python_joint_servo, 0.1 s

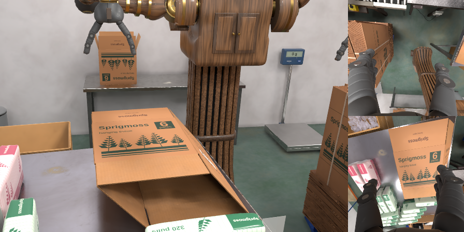R joints 19 92 109 -82 107 110, 412 -514 447, 0 0 -100, 0 100 0, 126, tips 0 -75 145, 23 74 147, 0 74 147, -23 74 147. L joints -10 141 121 133 -57 112, 436 370 420, 0 0 -100, 0 -100 0, 126, tips 0 76 145, 23 -74 147, 0 -74 147, -23 -74 147. Torso joints 840. Camera 1574 -511 669, -92 17 -37, 17 99 3
right.servo_j([0.328, 1.611, 1.901, -1.424, 1.868, 1.916])
right.gripper.move(0.126)
right.move_thumb(0.000, -0.075, 0.145)
right.move_index(0.023, 0.074, 0.147)
right.move_middle(0.000, 0.074, 0.147)
right.move_ring(-0.023, 0.074, 0.147)
left.servo_j([-0.178, 2.461, 2.103, 2.314, -0.999, 1.960])
left.gripper.move(0.126)
left.move_thumb(0.000, 0.076, 0.145)
left.move_index(0.023, -0.074, 0.147)
left.move_middle(0.000, -0.074, 0.147)
left.move_ring(-0.023, -0.074, 0.147)
torso.move(0.840)

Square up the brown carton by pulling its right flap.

right.servo_j([0.227, 1.714, 1.845, -1.309, 1.769, 1.893])
left.servo_j([-0.178, 2.464, 2.102, 2.318, -0.999, 1.958])
